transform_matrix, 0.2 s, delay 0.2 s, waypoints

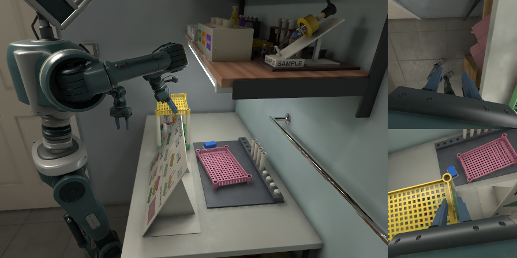R 493 -36 233, 44 -24 -87, -50 -87 -2, 22. L 331 270 62, 0 0 -100, 70 -71 0, 46. Base. Camera -89 -990 670, 53 73 -44, 81 -59 0
right matrix: 0.746 -0.499 0.441 0.493 -0.439 -0.866 -0.237 -0.036 0.500 -0.017 -0.866 0.233; gripper: 0.022
left matrix: 0.710 0.704 0.003 0.331 0.704 -0.710 0.001 0.270 0.003 0.001 -1.000 0.062; gripper: 0.046
base: 0.000 0.000 0.000

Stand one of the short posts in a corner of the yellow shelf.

right matrix: 0.746 -0.499 0.440 0.489 -0.439 -0.866 -0.239 -0.034 0.501 -0.015 -0.865 0.267
